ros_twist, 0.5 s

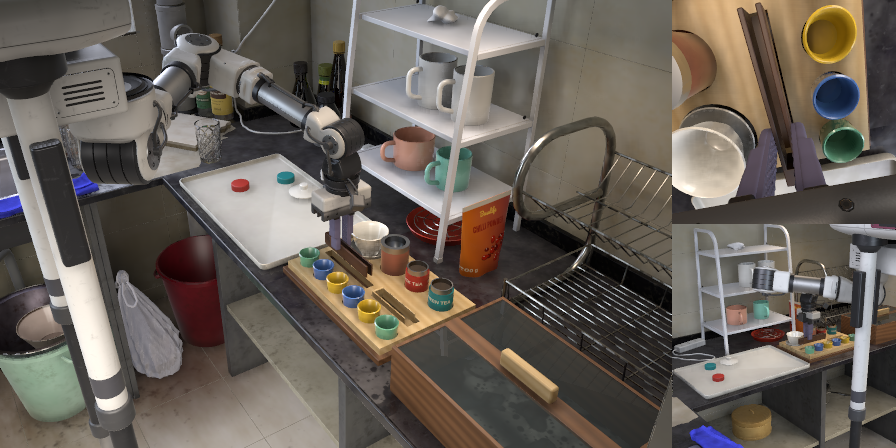R 623 -53 81, -1 1 -100, -100 0 1, 15. Base. Camera 14 -985 784, 46 72 -51, 84 -54 -1

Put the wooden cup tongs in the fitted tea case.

twist: {linear: {x: -0.001, y: -0.001, z: -0.024}, angular: {x: -0.01, y: -0.01, z: 0.00}}
gripper: {position: 0.000}
cmd_vel: {linear: {x: 0.000, y: 0.000}, angular: {z: 0.000}}
